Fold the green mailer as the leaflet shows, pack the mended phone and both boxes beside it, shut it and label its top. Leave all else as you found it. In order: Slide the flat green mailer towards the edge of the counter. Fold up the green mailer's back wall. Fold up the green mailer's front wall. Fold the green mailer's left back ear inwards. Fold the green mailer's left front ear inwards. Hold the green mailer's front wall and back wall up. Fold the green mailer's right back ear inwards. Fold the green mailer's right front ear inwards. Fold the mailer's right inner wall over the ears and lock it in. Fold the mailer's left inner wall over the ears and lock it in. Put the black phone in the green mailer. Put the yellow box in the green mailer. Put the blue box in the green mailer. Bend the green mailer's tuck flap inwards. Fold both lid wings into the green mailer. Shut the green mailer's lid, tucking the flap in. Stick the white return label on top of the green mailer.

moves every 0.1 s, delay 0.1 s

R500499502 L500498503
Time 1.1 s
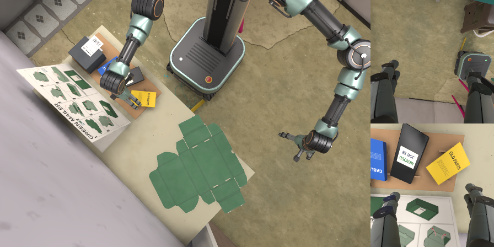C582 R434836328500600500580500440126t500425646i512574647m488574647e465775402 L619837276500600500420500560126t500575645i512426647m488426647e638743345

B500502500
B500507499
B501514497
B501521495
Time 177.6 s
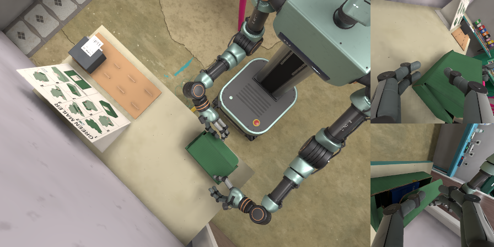C582 R538830285549549428559420486025t500478646i512520646m488521647e566812383 L531842236430555546511444582046t500532646i512469647m488470647e622790268

L467500539498501501500
L469501537
L472503536
L474505535501500500500
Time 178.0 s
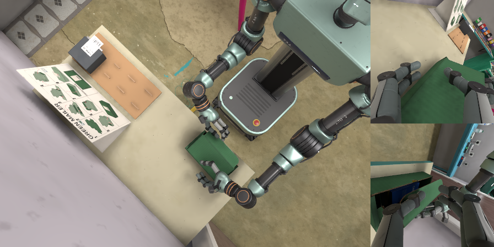C582 R538830285549549428559420486025t500478646i512520646m488521647e565812383 L518843251430555546512446583046t500532646i512469647m488470647e615793277

L478507532501499499500
L482506526501499499500
L491503516
hold
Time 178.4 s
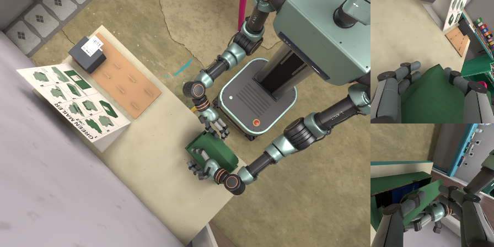C582 R538830285549549428559420486025t500478646i512520646m488521647e565812383 L508846263431555546511445583046t500532646i512469647m488470647e609793285

L501499501
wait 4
R501499500
hold
hold
R501500500 L502499501
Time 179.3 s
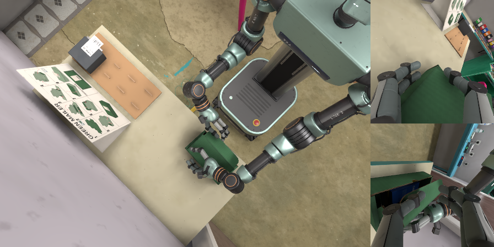C582 R538830285549549428559420486026t500478646i512520646m488521647e565812383 L508846264431555546511445583046t500532646i512469647m488470647e609793285

R501501500500499500500 L503500502
R500502499 L504500503500499500500
R499503499 L503500503
R498504499
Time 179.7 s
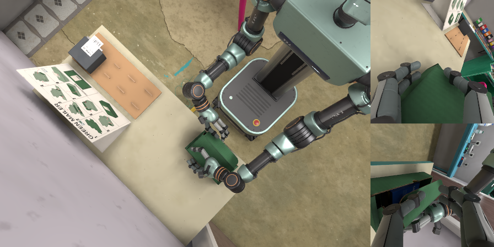C582 R538831285550549428559420486026t500478646i512520646m488521647e565812382 L509846264430555546510445583046t500532646i512469647m488470647e610794286

R498505498
R497505497
R497505497
R496505497
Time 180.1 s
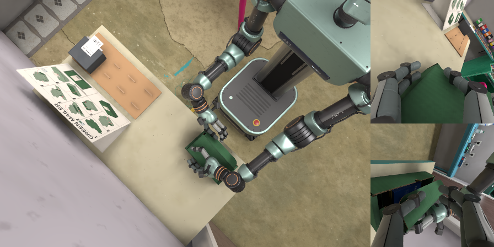C582 R536833284550549428559420486025t500478645i512520646m488521647e564811382 L509846265430555546510445583046t500532646i512469647m488470647e610794287

R496505497
R496505496t500499500
R496504496
R496503495
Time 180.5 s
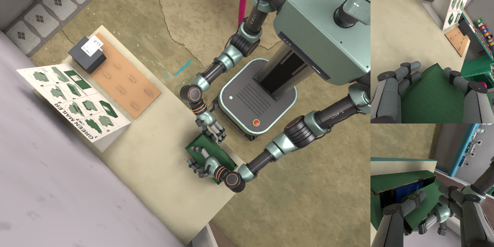C582 R535835282549549428559420486024t500479645i512520646m488521647e562811381 L509846265430555546510445583046t500532646i512469647m488470647e610794287

R496502495
R498501497t500498500
hold
hold
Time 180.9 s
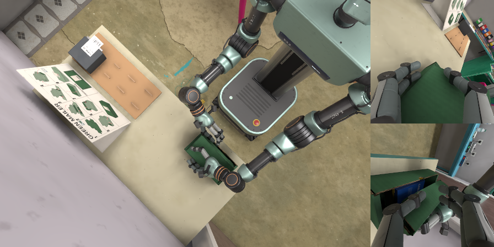C582 R533836281549549428559420486024t500479645i512520646m488521647e560811380 L509846264430555546510445583046t500532646i512469647m488469647e610794287

R498502499499498500500 L501500500496502503500
R496504498499497500500t500497501 L500501498493503505500
R497507498 L500501499493503504500
R500509500 L502502500494504503500t500499499
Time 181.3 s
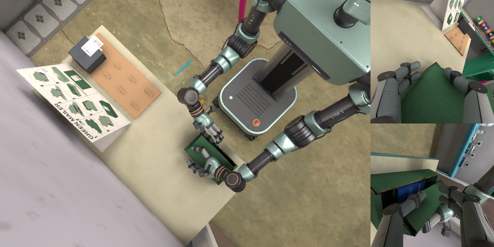C582 R533837280551549429559420488025t500478645i512520646m488521647e559810379 L509846264429555544515450586047t500533646i512469647m488469647e610795287

R501510501 L503502501495504503500t500498499
R501510501 L503502501495504503500
R501510501 L503502501494504503500t500498500
R502509501 L503502501494505503500
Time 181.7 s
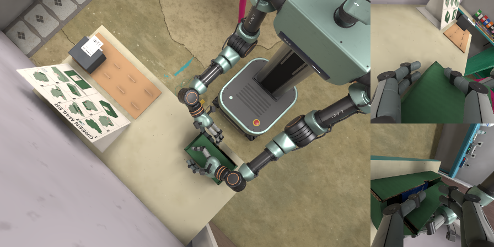C582 R533842281551549429559420487025t500478645i512520646m488521647e559810380 L509847264429555544523459588046t500532645i512469647m488469647e611796288

R503505502 L503502501495505503500
R504501504 L504502501495505503500
R505496508 L504502501494504503500
R507493513 L505503502494504503500
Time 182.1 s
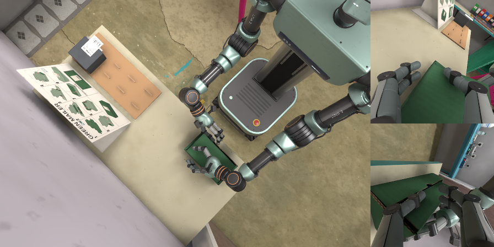C582 R534843282551549429559420488026t500478646i512520646m488521647e560811381 L509847265429554544529465589046t500532646i512469647m488469647e611796288

R507491515 L505505502495504502500
R507492514t500499500 L506506502496504501500
R505495508t500501500 Lt500499500
R503497503
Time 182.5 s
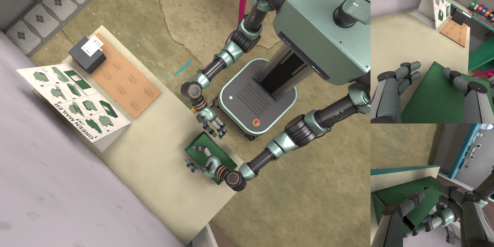C582 R537840288551549429559420488027t500476646i512520646m488521647e563812386 L509846265428554545534471590045t500531645i512469647m488469647e611796288

L506507500498501499500
hold
Rt500501500
hold
R498489499498500502500
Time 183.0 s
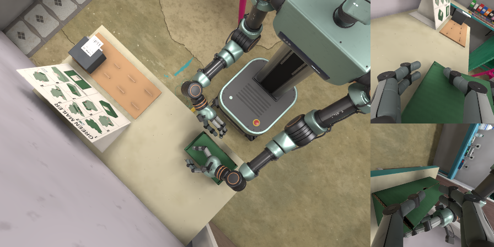C582 R537840288551548429559420488026t500477646i512520646m488521647e563812386 L509846265428554544534472590045t500531646i512469647m488469647e611796288

R494471497495499505500
R485469489495499506500
R473485475 Lt500500499
R475504475
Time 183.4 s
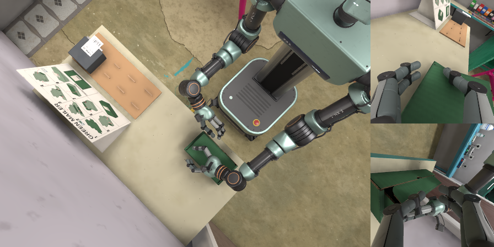C582 R532831285549548427564423493025t500478646i512520646m488521647e561812385 L509846265428554544534472590045t500531645i512469647m488469647e611796288

R488513488 L506507500t500501500
R502517502 L506506500500500498500
R507518506 L505505500501498498500
R507516506t500499500 L502501500503497497500
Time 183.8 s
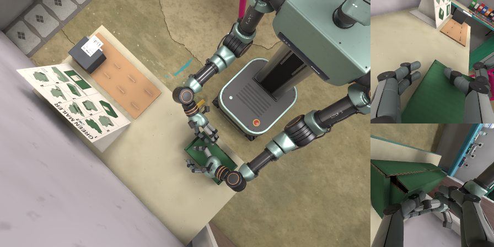C582 R527836280549547427564424493024t500479646i512520646m488521647e555810380 L510847265429555544533470590046t500532645i512469647m488469647e612796288

R506515505 L499498499504496497500t500499500
R504512503 L497497498505496497500
R503510502t500497500 L498498498505496497500
R502508502 L501492495504497497500
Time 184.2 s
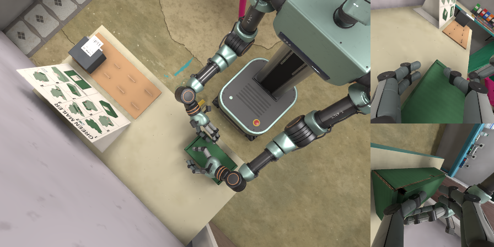C582 R529842282549547427564424493023t500480645i512520646m488521647e556810381 L509848264429555544526462589045t500532645i512469647m488469647e611795287

R502508502t500496501 L507486491
R502507502t500495501 L512482487
R502506502t500495502 L514481486
R502506502 L511485488
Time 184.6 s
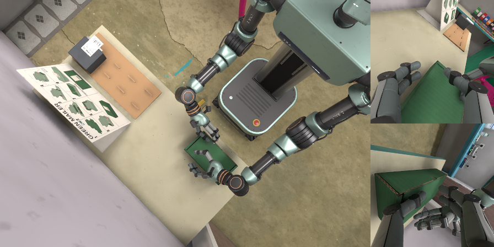C582 R529844282549547427564424494023t500480644i512520646m488521647e556810381 L512842259429555544524460589045t500532645i512469647m488469647e612796286

Rt500494502 L505493495
Rt500493502 L501498499
hold
Rt500492502
Rt500491502
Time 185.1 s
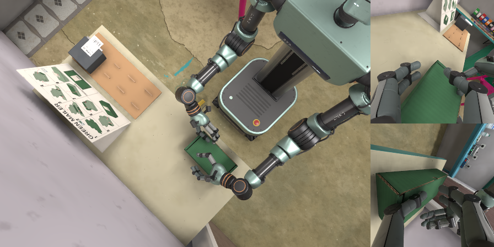C582 R529844282548548427565424493022t500481645i512520646m488521647e556810381 L514839257429555544524460589045t500532645i512469647m488469647e614796284

Rt500490502
L500500499
Rt500489502
L500499500500499500500
Rt500489502
hold
